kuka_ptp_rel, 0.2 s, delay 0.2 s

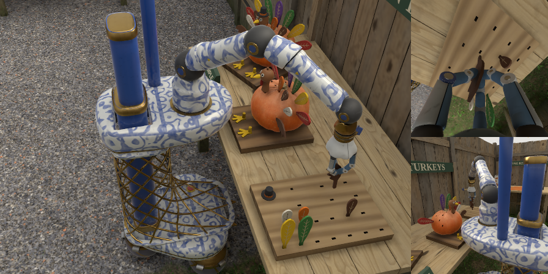R joints 51 48 4 70 0 59 40, 458 -438 181, 7 -1 -100, 2 -100 1, 1, tips 0 -11 145, 5 5 144, -5 5 144. Torso joints 516. Base. Camera -174 -1303 1230, 16 72 -68, 98 -21 0

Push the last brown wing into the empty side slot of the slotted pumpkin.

PTP_REL {A1 0.03, A2 -6.54, A3 1.17, A4 6.88, A5 -1.68, A6 -1.75, A7 -5.32}
GRIP(13.5)
